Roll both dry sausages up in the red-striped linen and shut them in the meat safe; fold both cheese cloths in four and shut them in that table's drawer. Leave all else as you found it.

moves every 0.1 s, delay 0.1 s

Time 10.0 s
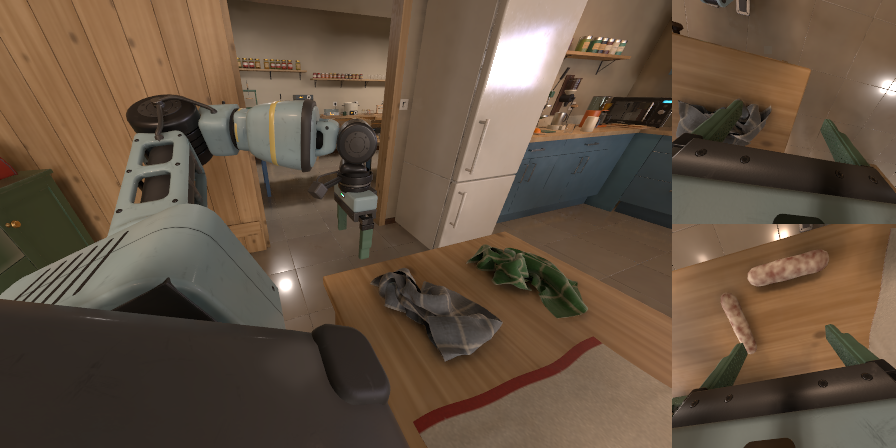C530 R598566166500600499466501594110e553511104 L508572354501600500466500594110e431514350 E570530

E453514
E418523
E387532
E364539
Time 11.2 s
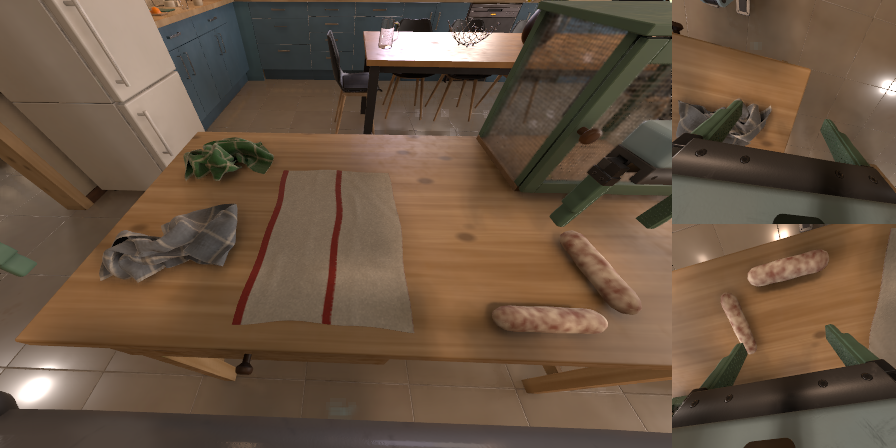C550 R591559301501600500400501502110e632503236 L383564285500600501400500502110e359507211 E501550

hold
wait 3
R504503500501500500500
R509507500503500500492
R516512500505500500500
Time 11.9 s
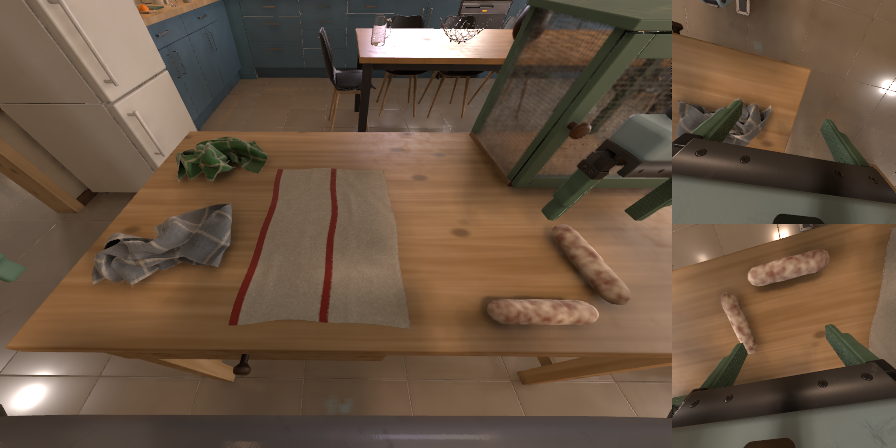C550 R590559303501600501400501501110e633503238 L382564283500600501400500501110e359506209 E500550

R522517501507499500491
R528522501509499500500
R532525501511500500492
R534526501512500500500
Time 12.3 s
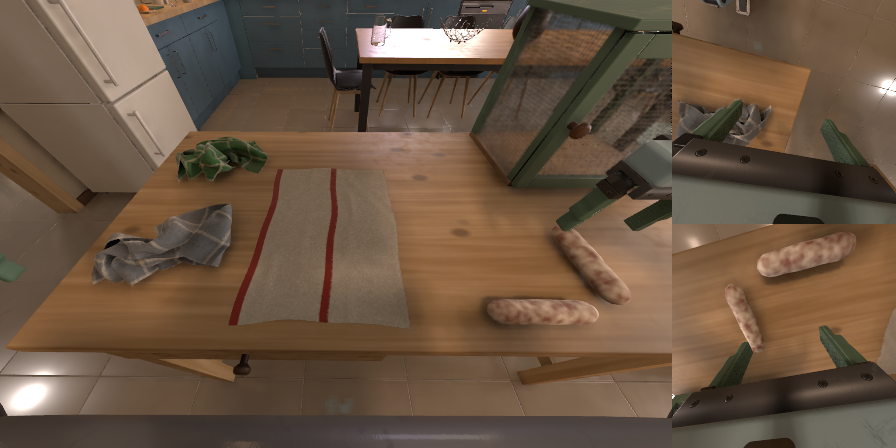C550 R599566303501599511400501500094e639514231 L382564283500600501400500501110e359506209 E500550

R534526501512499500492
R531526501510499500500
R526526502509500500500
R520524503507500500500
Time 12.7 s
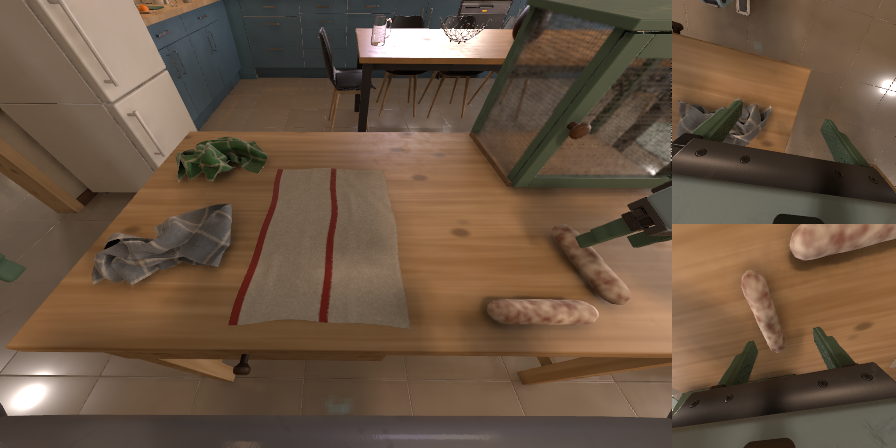C550 R613577303499596527400500499078e645540220 L382564283500600501400500501110e359506209 E500550

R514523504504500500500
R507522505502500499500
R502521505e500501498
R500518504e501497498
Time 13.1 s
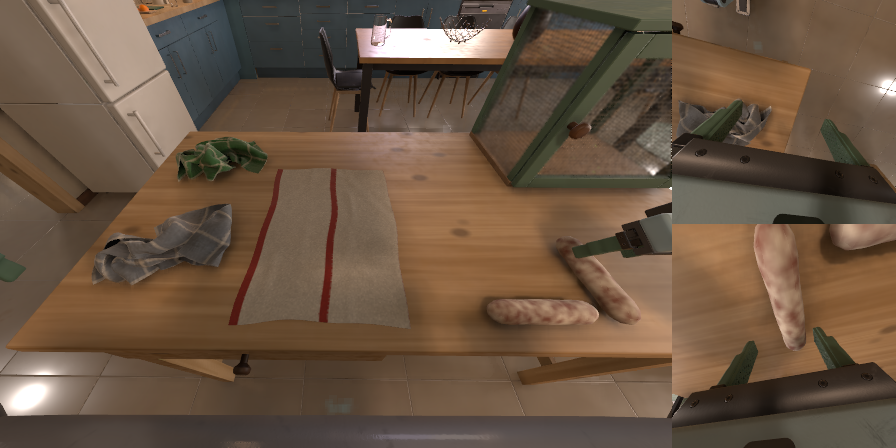C550 R620588305499594534400500499078e644553215 L382564283500600501400500501110e359506209 E500550

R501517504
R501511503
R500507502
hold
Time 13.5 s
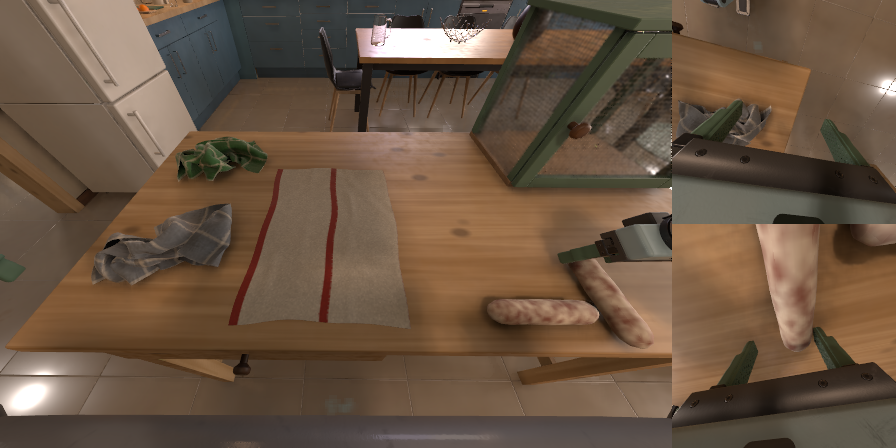C550 R620594306500594534400500499078e644552215 L382564283500600501400500501110e359506209 E500550

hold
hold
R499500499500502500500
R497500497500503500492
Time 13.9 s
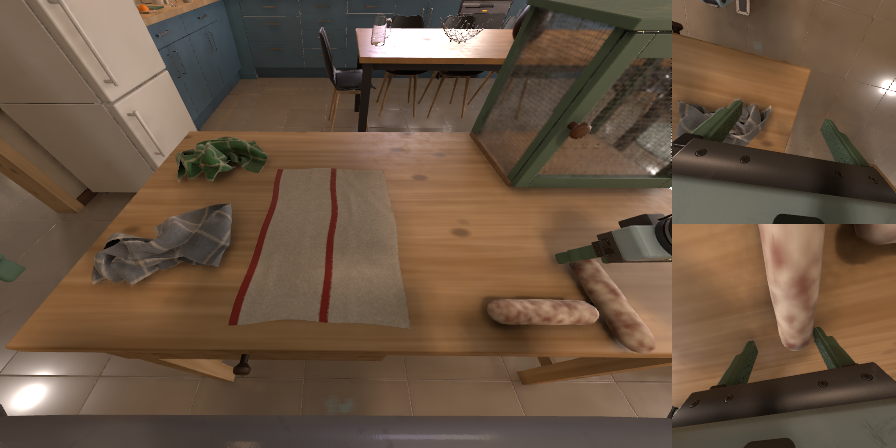C550 R620595307500594534400500499078e644552215 L382564283500600501400500501110e359506209 E500550

R494500494500504500500
R493501491500505500497
R493501488500505500500
R494501485500504501497
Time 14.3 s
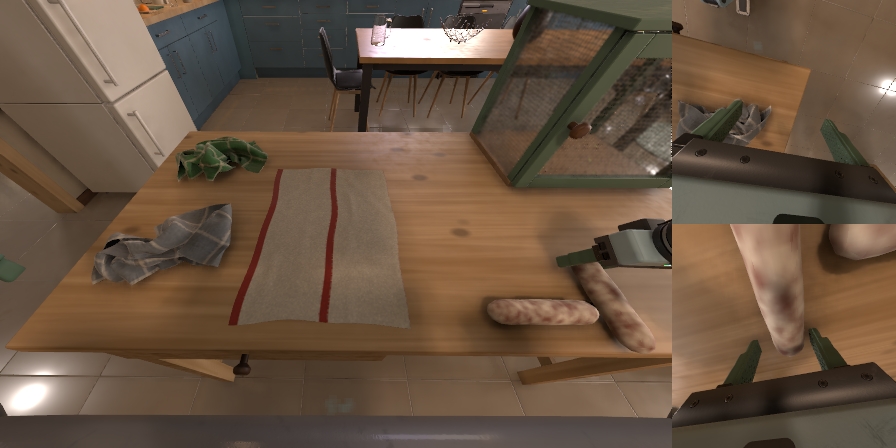C550 R617595304502594534400500506067e644554214 L382564283500600501400500501110e359506209 E500550

R496500483
R497500483500501500497
R497501484
R498501486
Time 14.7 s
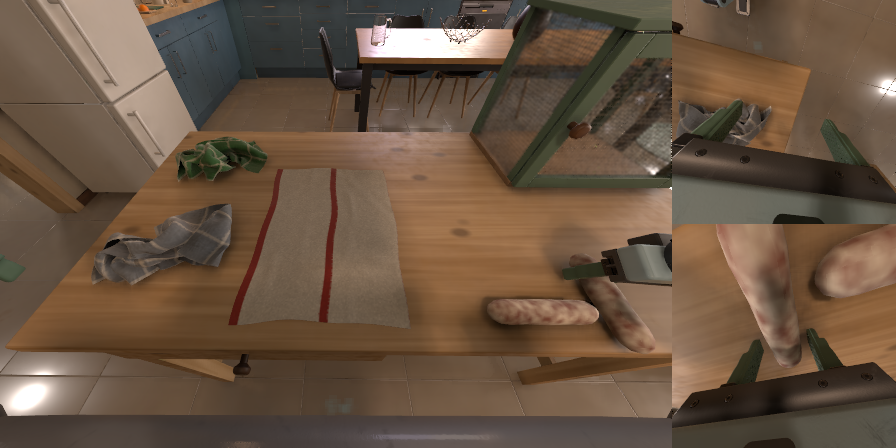C550 R616595297503594535400500509061e642563209 L382564283500600501400500501110e359506209 E500550

R498500490
R499500494
R500500497500501500500
hold
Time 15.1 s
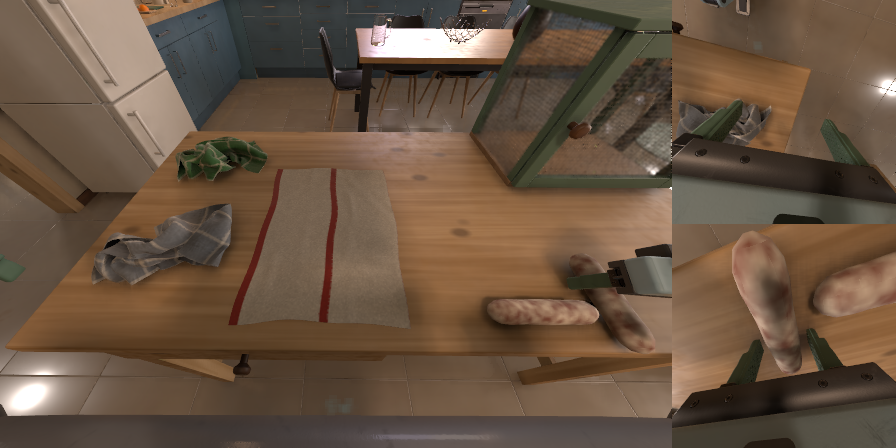C550 R615595293503594534400500509061e640567205 L382564283500600501400500501110e359506209 E500550

hold
hold
R500500501500500500493
hold
R500500500500500500493
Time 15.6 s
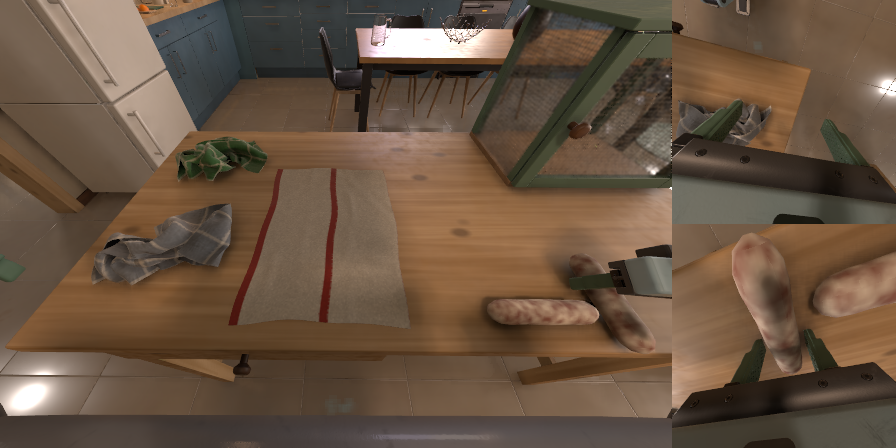C550 R615595293503594535400500510054e640567205 L382564283500600501400500501110e359506209 E500550

hold
R500500500500500500493
hold
R500500500500500500493
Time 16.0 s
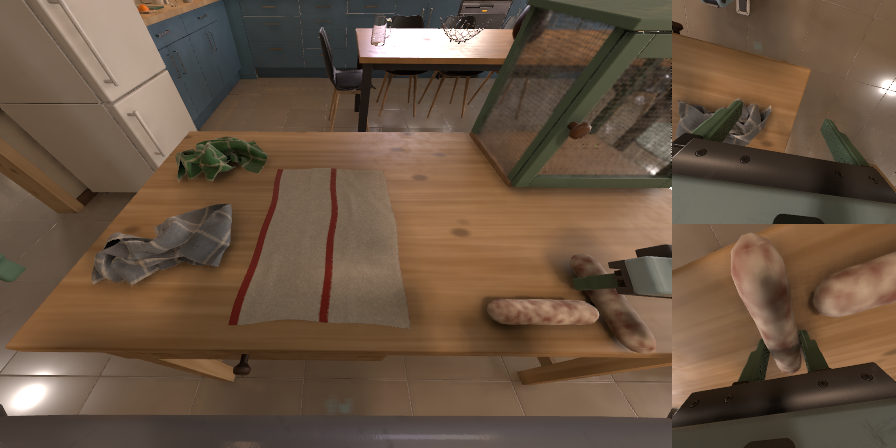C550 R615595293503594534400500510042e640567205 L382564283500600501400500501110e359506209 E500550

hold
hold
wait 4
Re496510503
Re493519505
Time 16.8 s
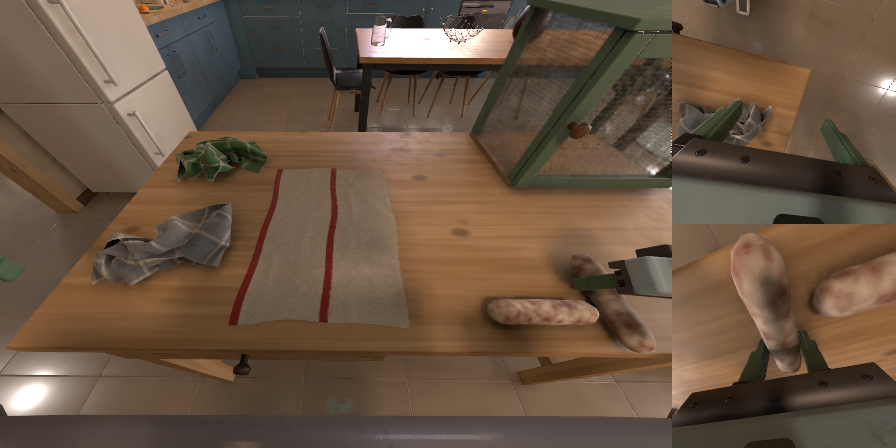C550 R615595293503594534400500510041e640567205 L382564283500600501400500501110e359506209 E500550

Re492521506
Re491521506
Re490521507
R500498501
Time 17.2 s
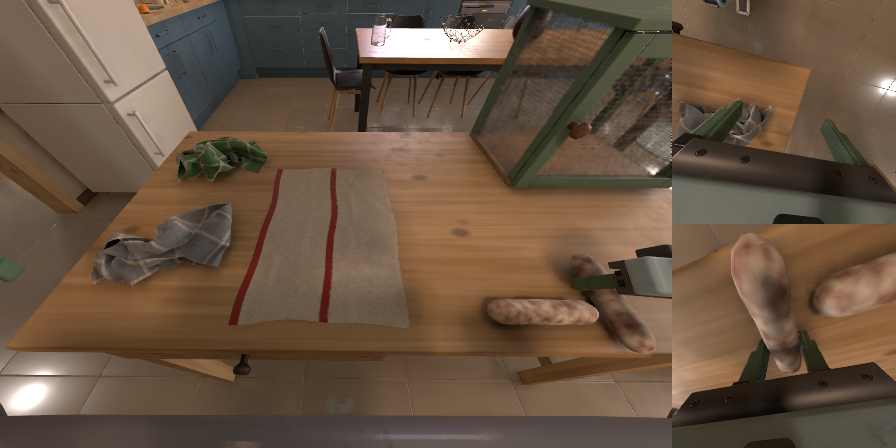C550 R615595293503594535400500510041e637576208 L382564283500600501400500501110e359506209 E500550

R499494501e499502507
R498486502
R497479504
R495474506500499500500
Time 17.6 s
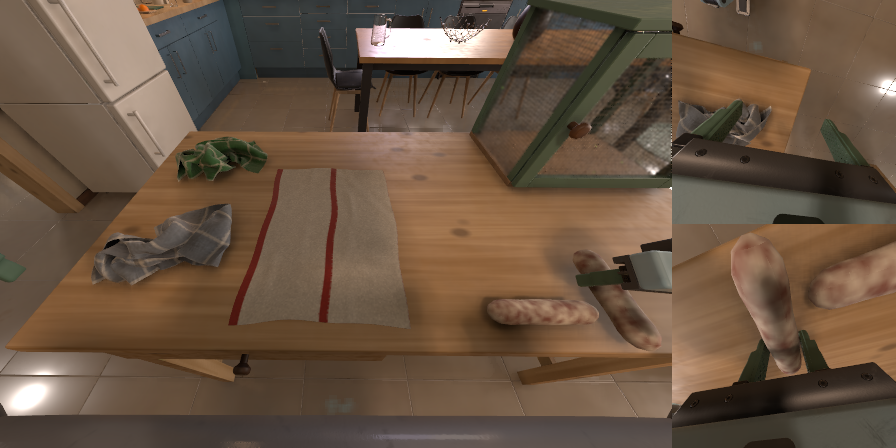C550 R614591293503594535400500510041e636578211 L382564283500600501400500501110e359506209 E500550

R492473507500497500500
R485476510500494500500
R477482513500491500500
R474489513500491500500
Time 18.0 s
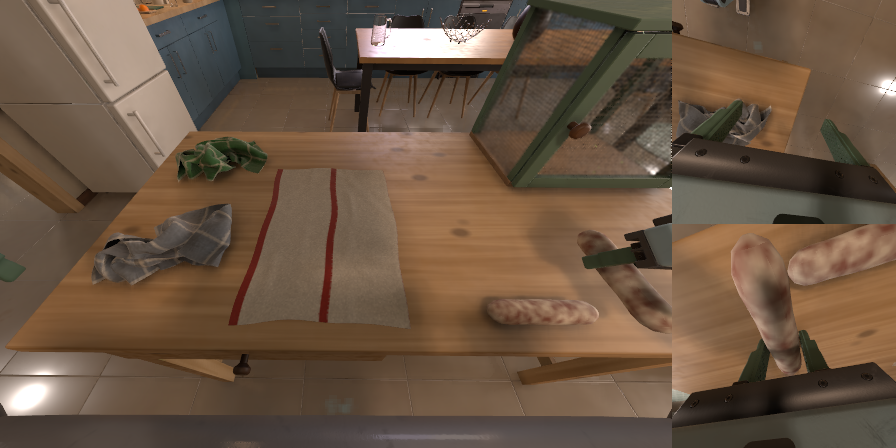C550 R609581297501594535400500504041e640568217 L382564283500600501400500501110e359506209 E500550

R476496511500491500500e507467511
R478499510500491501500e503474512
R478499510500490501500e499495517
R474499512500489501500e491519530
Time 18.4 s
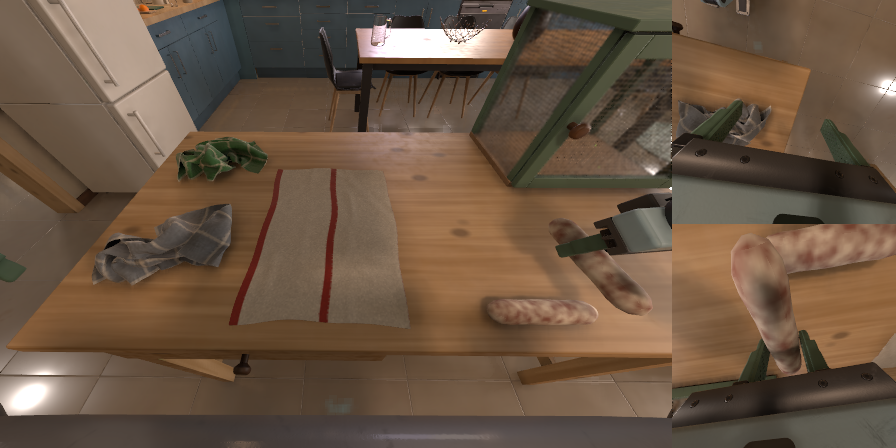C550 R599580302497594534400500490041e643553223 L382564283500600501400500500110e359507209 E500550

R468500515500487500500
R464500517500485500500
R460500518500484500500e479521543
R458499518501483500500e477516542
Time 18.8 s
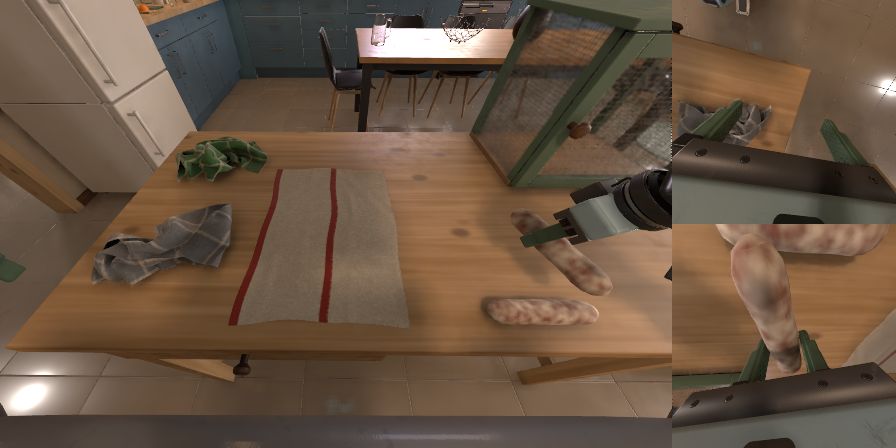C550 R585580309490594532405500470041e638563238 L382564283500600501400500501110e359506209 E500550

R457499518501482500500e474514541
R457500519500482500500e472512540
R458499519500483500500
R458499519500483500500
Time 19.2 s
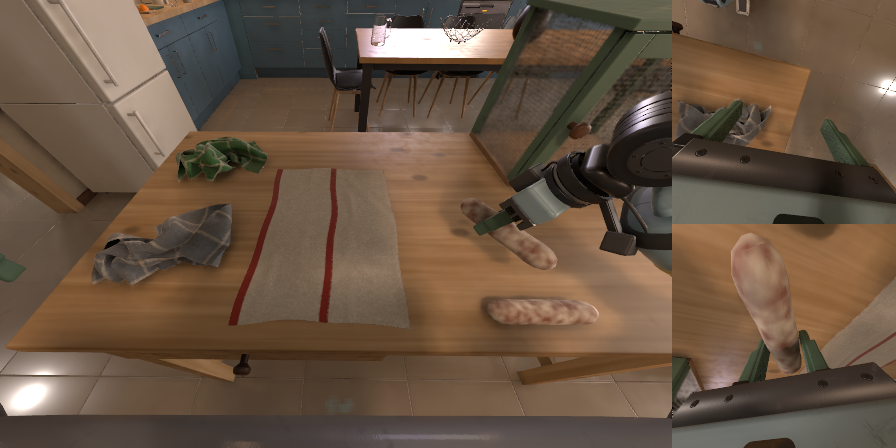C550 R567580317482594529416500446041e627569256 L382564283500600501400500501110e359506209 E500550

R458499518500483500500
R458500518500483501500
R458499518501483501500
R459499518501483500500
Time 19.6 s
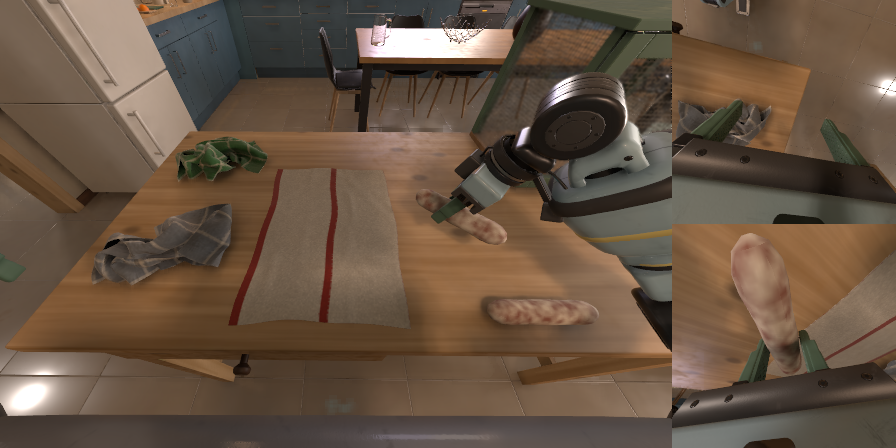C550 R549580325475594523432499427041e614571270 L382564283500600501400500501110e359506209 E500550

R459499518501482500500
R458499518500482500500
R458499518500483500500e472483522
R458499518500483500500e475476521
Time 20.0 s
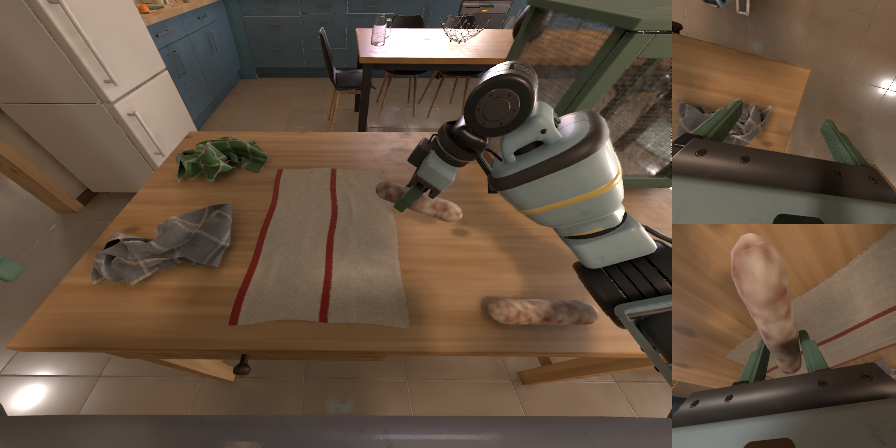C550 R530580333470594515454499411041e599570281 L382564283500600501400500501110e359506209 E500550

R460499518501483500500e471481519
R459500518501483501500e464487517
R459499518500483501500
R460500518500484500500
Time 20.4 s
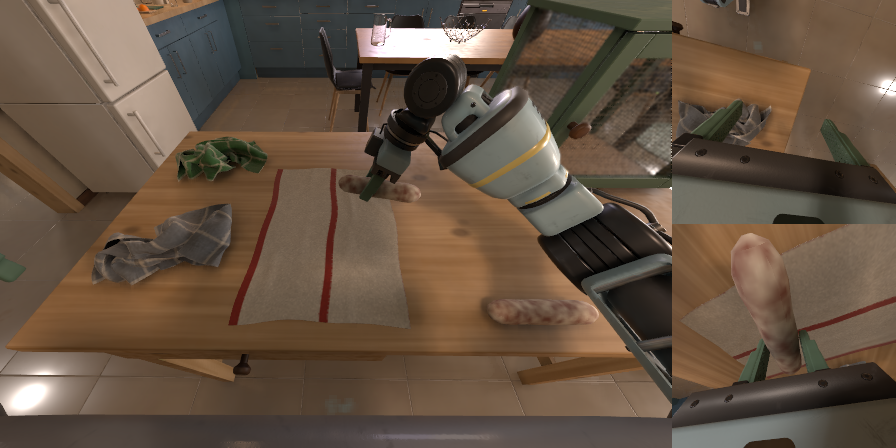C550 R513580341467594507479500402041e586562290 L382564283500600501400500501110e359507209 E500550

R463503516501486500500
R466506513501489500500
R471510510500492500500
R477512507500495500500
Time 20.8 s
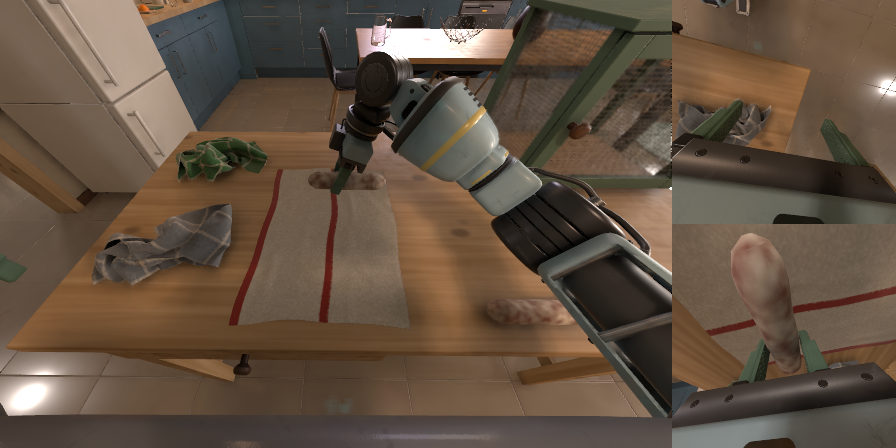C550 R497582347466594500499500400041e568556295 L382565283500600501400500501110e359506209 E500550

R483514505
R488513503
R493509501
R496505500
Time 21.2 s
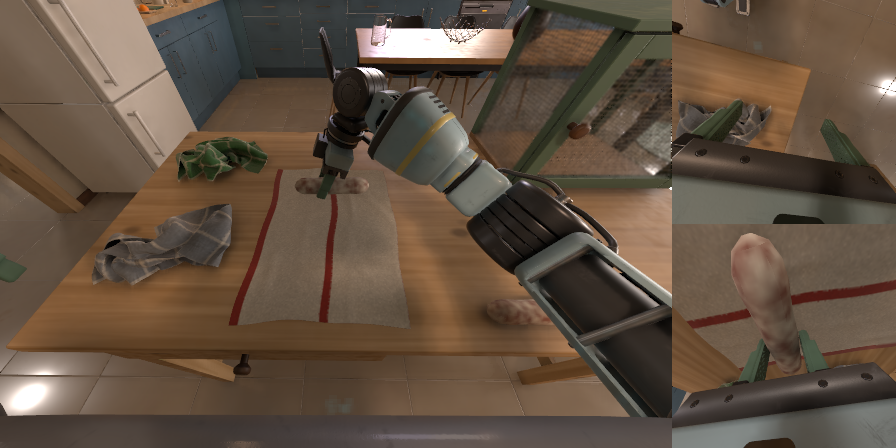C550 R490588349466594499502499400041e559556295 L382565283500600501400500501110e359506209 E500550

hold
hold
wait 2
R500500500
R500502501
